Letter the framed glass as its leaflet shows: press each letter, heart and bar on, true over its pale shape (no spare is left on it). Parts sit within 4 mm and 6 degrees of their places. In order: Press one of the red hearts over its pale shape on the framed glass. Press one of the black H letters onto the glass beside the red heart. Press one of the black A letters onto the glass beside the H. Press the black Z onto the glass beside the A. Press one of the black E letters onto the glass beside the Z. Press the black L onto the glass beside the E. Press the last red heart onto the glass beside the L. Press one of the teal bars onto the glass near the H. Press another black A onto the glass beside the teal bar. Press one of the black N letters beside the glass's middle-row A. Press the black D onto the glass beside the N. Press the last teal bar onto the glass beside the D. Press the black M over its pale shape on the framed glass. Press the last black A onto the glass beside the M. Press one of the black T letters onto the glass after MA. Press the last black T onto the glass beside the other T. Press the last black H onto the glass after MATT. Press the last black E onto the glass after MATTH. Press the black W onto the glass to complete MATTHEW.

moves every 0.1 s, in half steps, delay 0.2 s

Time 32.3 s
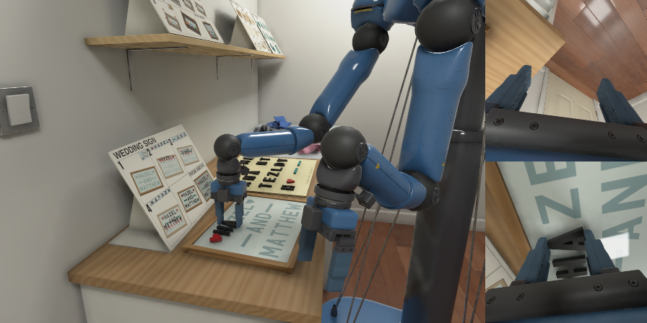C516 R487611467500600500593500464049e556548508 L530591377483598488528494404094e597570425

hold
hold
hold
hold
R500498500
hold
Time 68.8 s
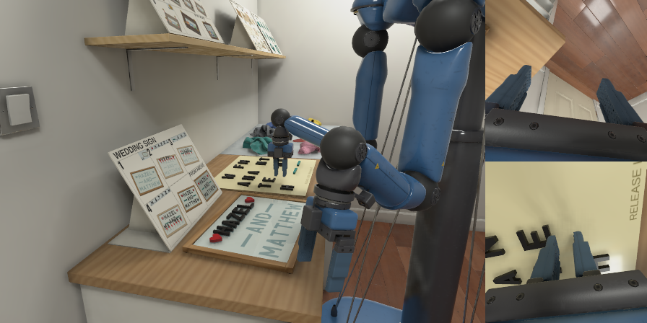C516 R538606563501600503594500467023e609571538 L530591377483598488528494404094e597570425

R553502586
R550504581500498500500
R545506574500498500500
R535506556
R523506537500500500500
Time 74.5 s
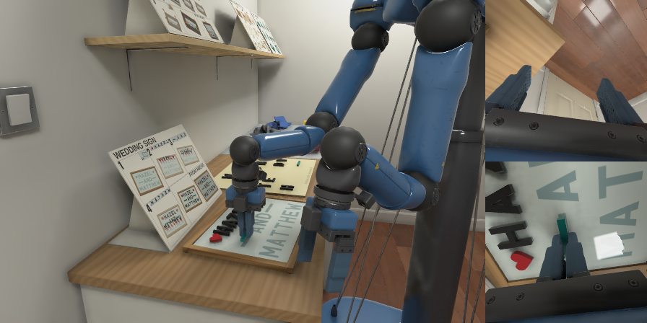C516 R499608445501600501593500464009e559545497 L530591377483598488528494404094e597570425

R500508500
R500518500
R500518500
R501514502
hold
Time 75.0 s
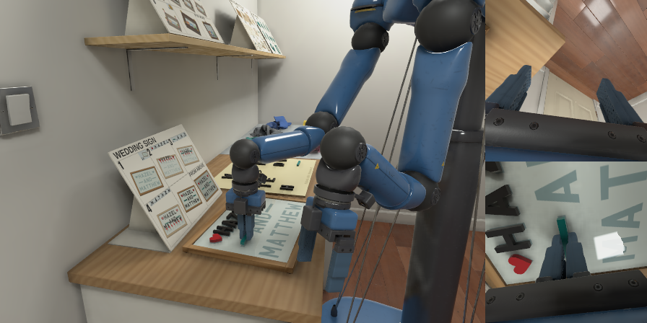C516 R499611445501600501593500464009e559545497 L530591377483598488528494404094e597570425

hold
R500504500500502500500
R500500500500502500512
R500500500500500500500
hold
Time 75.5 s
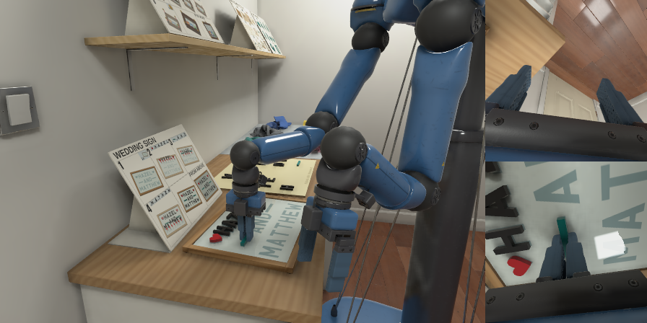C516 R499611445500600500593500463009e559545497 L530591377483598488528494404094e597570425

hold
R500498500
hold
hold
hold
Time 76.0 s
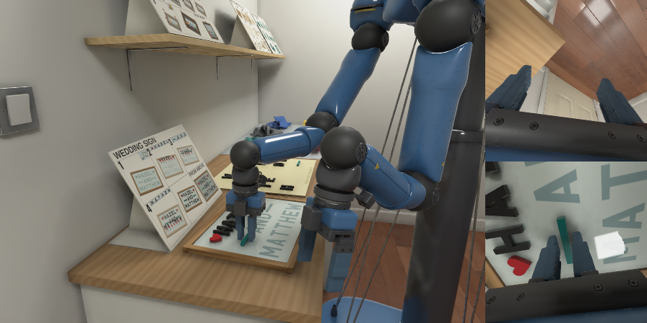C516 R499611445500600500593500463021e559545497 L530591377483598488528494404094e597570425

R501486504
R501476508
R501476523
R501484542500500500540
R499492568500498500540
R500498589500498500540
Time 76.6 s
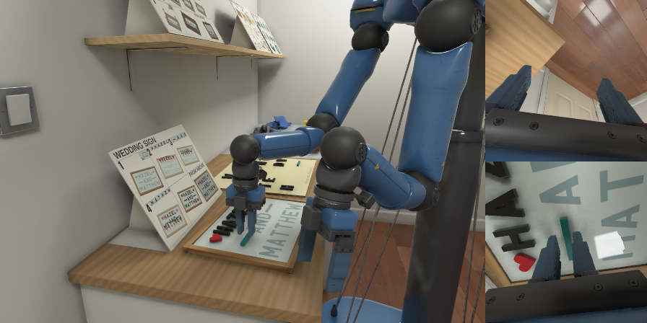C516 R499607448500600500593500463021e560547499 L530591377483598488528494404094e597570425

R500500597500498500540
R500500601500498500540
R500500603
R502500601
R499500599502498499500
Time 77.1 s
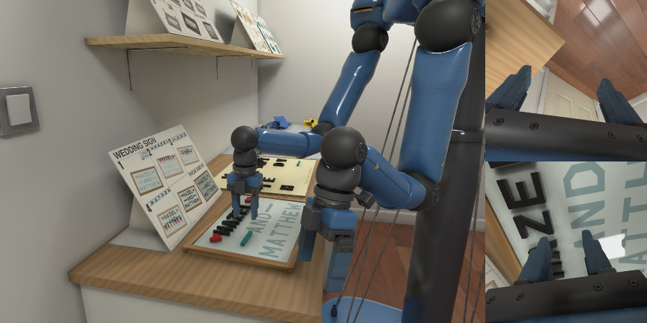C516 R499606471500600499594500465052e566557513 L530591377483598488528494404094e597570425

R500500601
R500500601
R500500601502498499500
R500500601
R500500601500498500500
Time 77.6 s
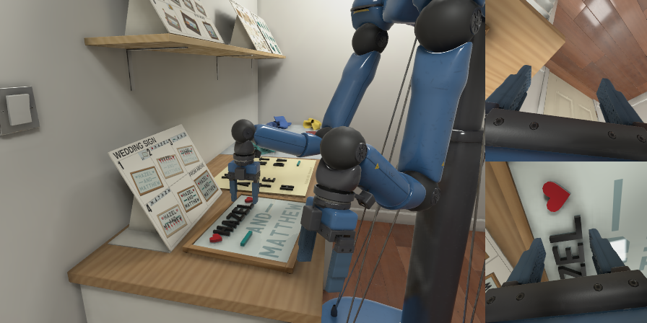C516 R499606500500600500594500466063e573563526 L530591377483598488528494404094e597570425

R500500601
R500500601
R502500601502498499500
R502500601
R500504595
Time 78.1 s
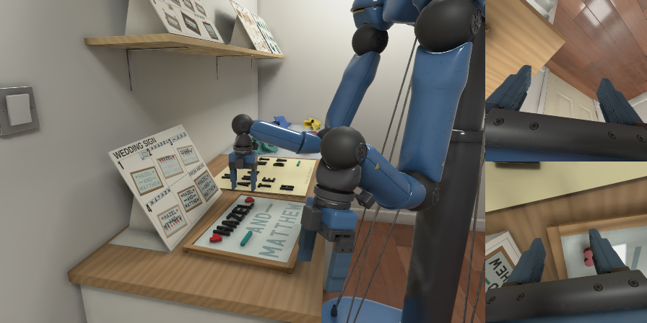C516 R498606528500600499595500468063e576565535 L530591377483598488528494404094e597570425

R498506585500498500500
R498506564
R501506542
R500504519
hold
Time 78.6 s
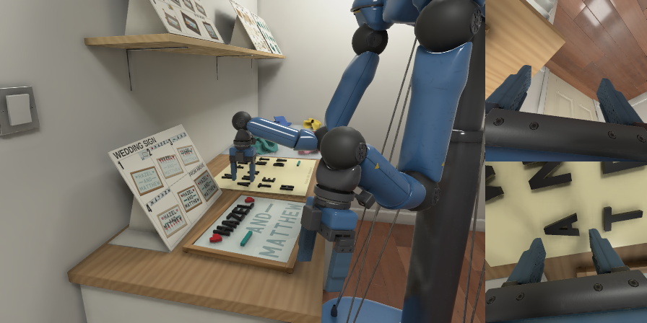C516 R498607552500600499595499469063e576565542 L530591377483598488528494404094e597570425

hold
hold
hold
hold
R500512500
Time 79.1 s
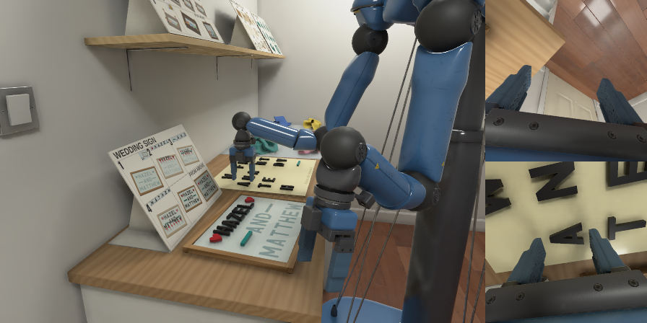C516 R498608554500600500595500469063e576565543 L530591377483598488528494404094e597570425

R500522500503500501500
R500520500
R500512500500500500476
R500506500
R500504500
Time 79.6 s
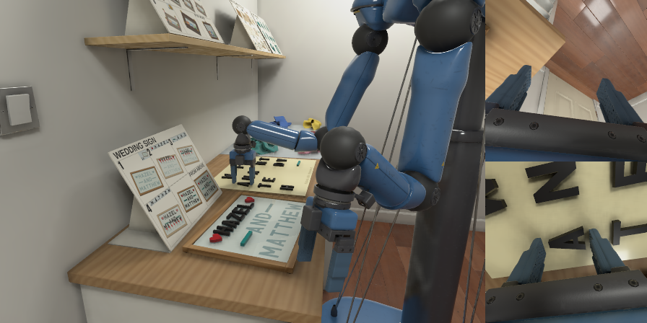C516 R498612554500600501595500469063e576565543 L530591377483598488528494404094e597570425

hold
hold
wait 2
R501488496
R502474487
R503472472
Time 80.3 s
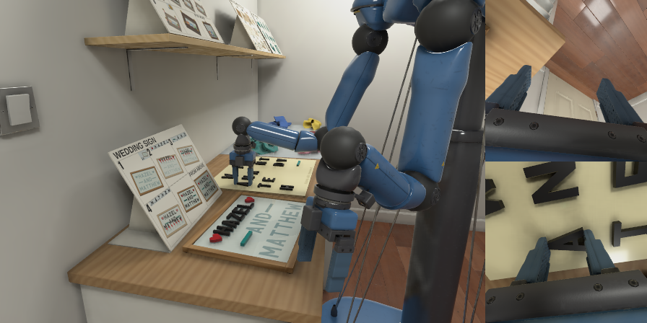C516 R498612554500600500595500469049e576565543 L530591377483598488528494404094e597570425

R504476454
R503484427
R507494405500502500500
R507500394
R506500391498502501500
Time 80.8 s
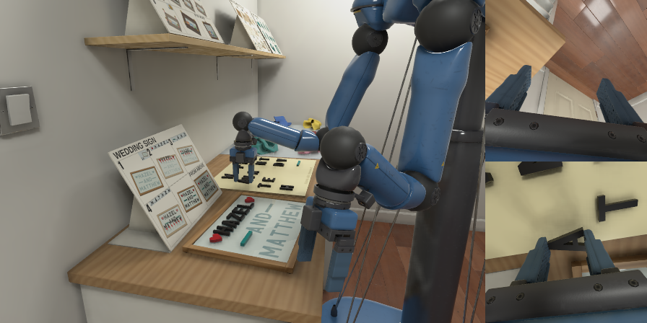C516 R499606544500600501595500469049e577566540 L530591377483598488528494404094e597570425

R506500391498502501500
R506500391500502500500
R508498390500504500500
R508498390
R507500393
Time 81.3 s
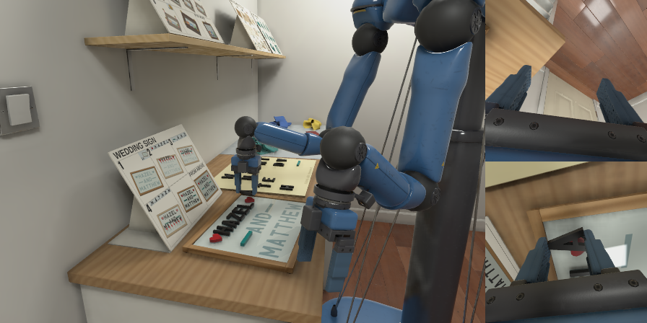C516 R501606513500600501594501467049e577565531 L530591377483598488528493404094e597570425

R506500391497502499500
R506500391
R507500393498502501500
R509502398
R505504408498502501500
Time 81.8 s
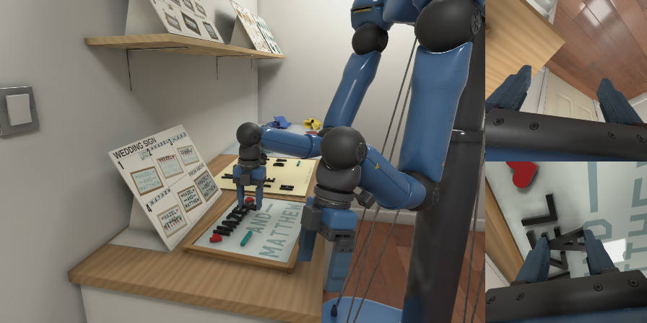C516 R503606483500600501594500465049e572562519 L530591377483598488528493404094e597570425

R505506431
R502506455
R501504479
hold
hold
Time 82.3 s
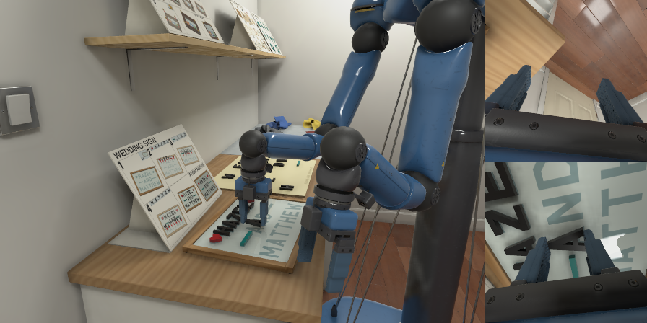C516 R504608461500600501593500464049e568557509 L530591377483598488528494404094e597570425

hold
R500508500500502500500
R502518499
R503518501
R501514502
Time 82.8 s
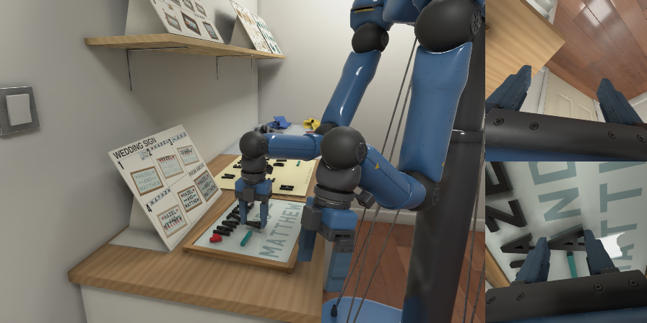C516 R505609460500600500593500463049e568556508 L530591377483598488528494404094e597570425

hold
hold
R500504500
R500502500500500500514
R500500500
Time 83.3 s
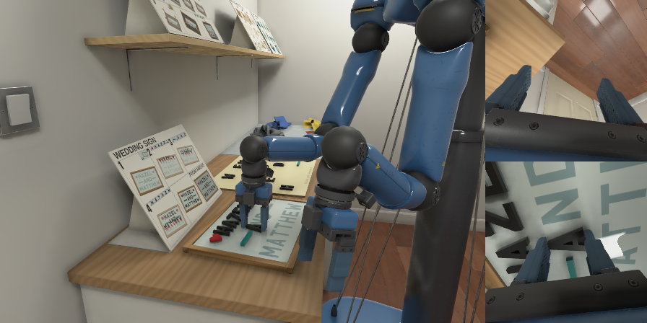C516 R505611460500600500593500463049e568557509 L530591377483598488528494404094e597570425

hold
hold
hold
hold
hold
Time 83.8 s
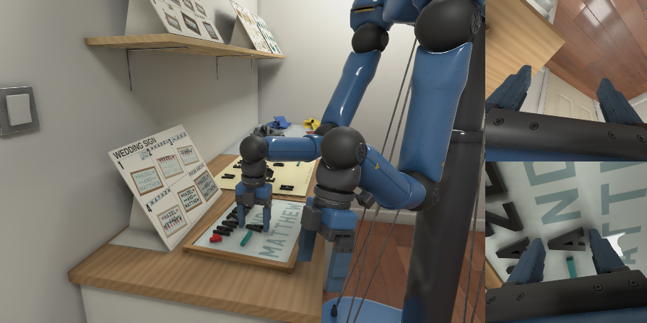C516 R505611460500600500593500463063e568557509 L530591377483598488528494404094e597570425

hold
R499486503
R501476508
R501476523
R500482544
R500490570500498500500
R500498590
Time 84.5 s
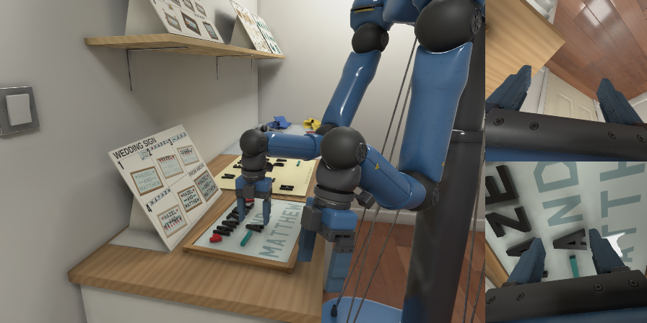C516 R505607464500600500593500463063e569557510 L530591377483598488528494404094e597570425

R499500599502498499500
R498500604
R500500603500498500500
R500500603500498500500
R498500604502498499500
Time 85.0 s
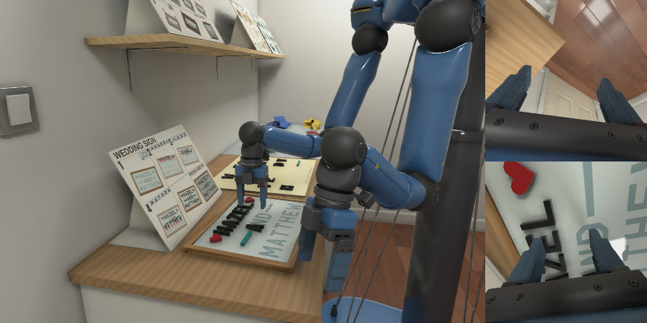C516 R504606490500600500593500464063e574563522 L530591377483598488528494404094e597570425

R498500604502498499500
R500500603
R500500603501498502500
R498500604
R498500604502498499500
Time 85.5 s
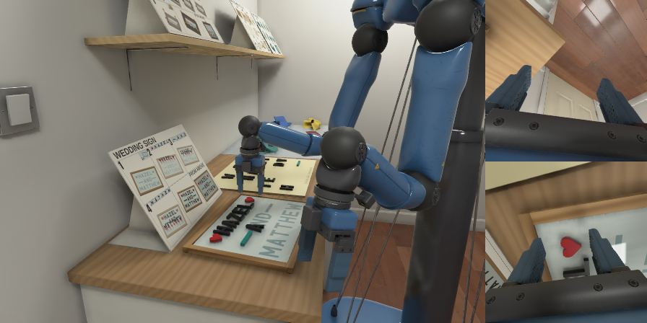C516 R504606519500600500594500466063e580567532 L530591377483598488528494404094e597570425

R500500603
R500500603502498499500
R498500604
R498500604500498500500
R498504597
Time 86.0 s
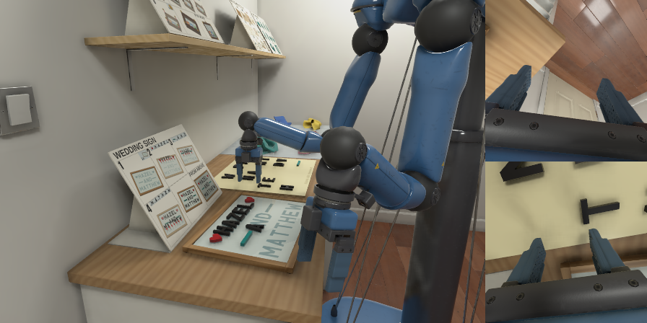C516 R504606548500600500595500468063e581567540 L530591377483598488528494404094e597570425

R499506587503498501500
R498506566
R499506542
R501504521
hold
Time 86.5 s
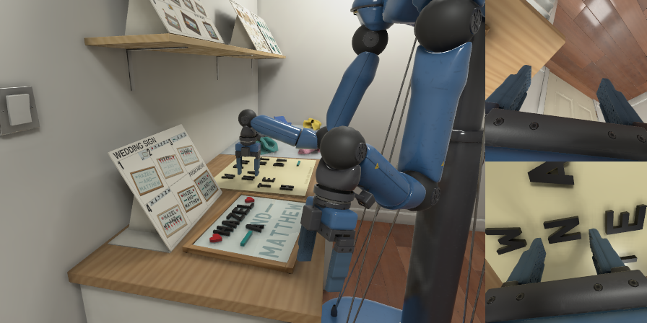C516 R504607571500600500595500470063e579566547 L530591377483598488528494404094e597570425

hold
hold
hold
R497510499499500498500
R497520499
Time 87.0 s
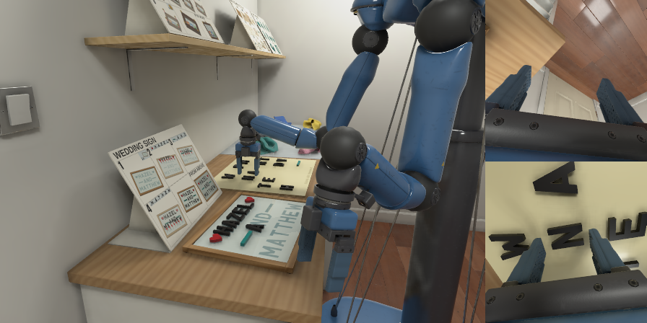C516 R504608572499600501595501470063e578566548 L530591377483598488528494404094e597570425

R499520498
R502514499500500500476
R500506500
R500502500
hold
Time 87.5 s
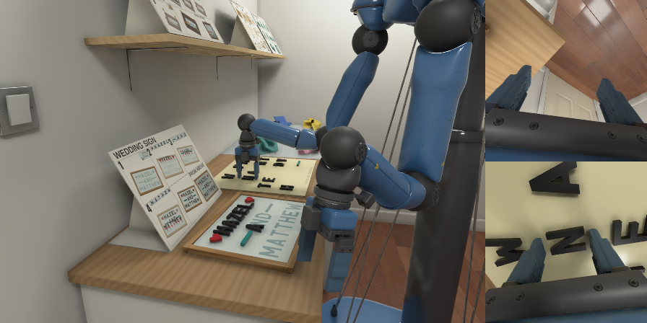C516 R504612572500600500595500470063e578566548 L530591377483598488528494404094e597570425

hold
hold
hold
R501486496
R500474487
R501472472
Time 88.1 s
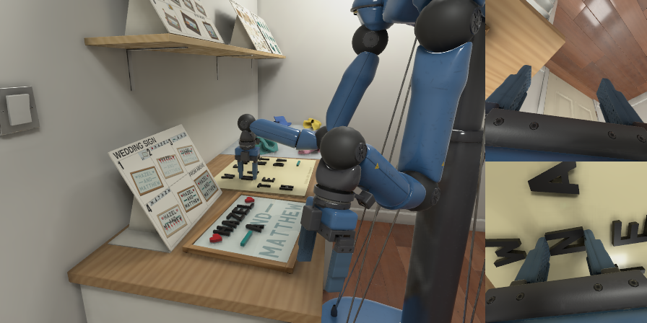C516 R504612572500600500595500470049e578566548 L530591377483598488528494404094e597570425

R503476457
R505486431
R506496410498502501500
R505500399
R504500398499502498500
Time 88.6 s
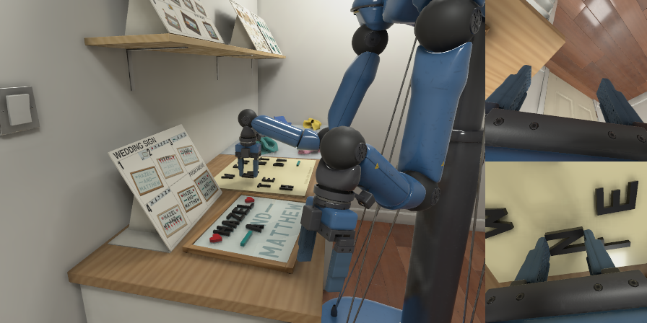C516 R504606559500600501595500469049e580566544 L530591377483598488528494404094e597570425

R506500397499502498500
R505500395498502501500
R505500395498502501500
R505498395
R504498396498502501500
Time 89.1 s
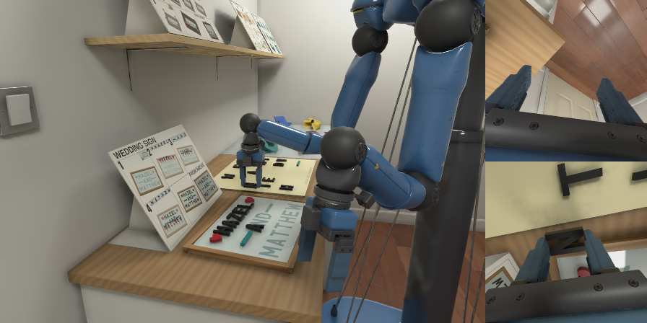C516 R506606530500600501595500467049e583568537 L530591377483598488528493404094e597570425

R504500398
R506500397499502498500
R505500395
R504500396498502501500
R504500398
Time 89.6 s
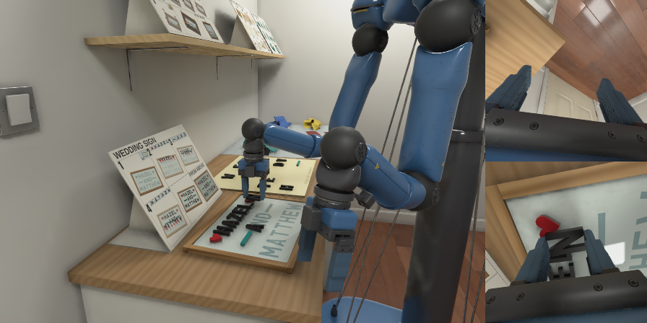C516 R507606501501600501594500466049e580566529 L530591377483598488528493404094e597570425

R504502404498502501500
R503504413
R503506434
R503506457
R501504479
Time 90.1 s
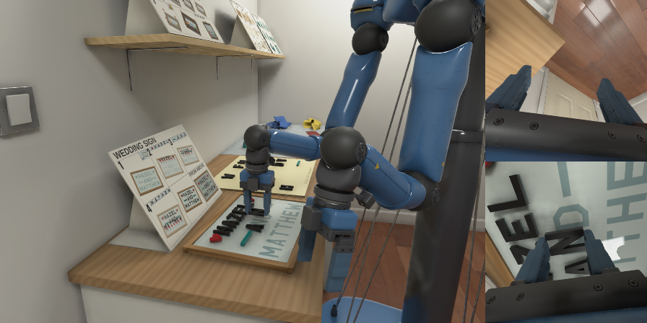C516 R508607475500600500593500464049e575563518 L530591377483598488528494404094e597570425

R501500496500502500500
hold
hold
R500510500
R500518500
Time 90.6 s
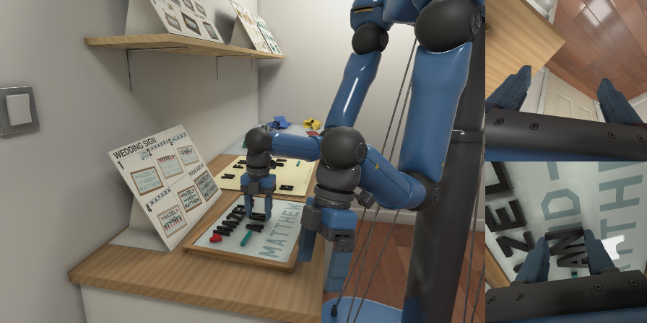C516 R509608471500600500593500463049e574561515 L530591377483598488528494404094e597570425

R503518501
R501514502
R500508500
hold
R500504500
